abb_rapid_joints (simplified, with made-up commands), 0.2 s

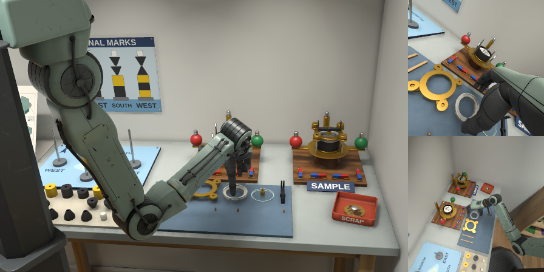R joints 12 10 106 25 -87 -39, 593 -12 67, -1 0 -100, 85 52 0, 91, tips 19 1 149, 31 111 150, 8 111 150, -13 48 80. Torso joints 666. Base. Camera -397 -781 878, 66 59 -46, 64 -76 -6
MoveAbsJ [12.5,9.6,105.6,24.8,-87.3,-38.8], v10, fine, tool0;
g_MoveTo 90.8;
Set_thumb [19.3,1.0,149.0];
Set_index [31.0,110.9,150.4];
Set_middle [7.8,110.8,149.9];
Set_ring [-13.3,48.4,79.7];
Set_torso [666.0];
Set_base [0.0,0.0,0.0];

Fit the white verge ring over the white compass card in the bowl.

MoveAbsJ [12.4,8.3,102.9,24.8,-83.3,-40.6], v150, fine, tool0;
g_MoveTo 90.5;
Set_thumb [19.3,1.9,149.0];
Set_index [31.0,110.3,150.4];
Set_middle [7.7,110.2,149.9];
Set_ring [-13.3,48.5,79.8];
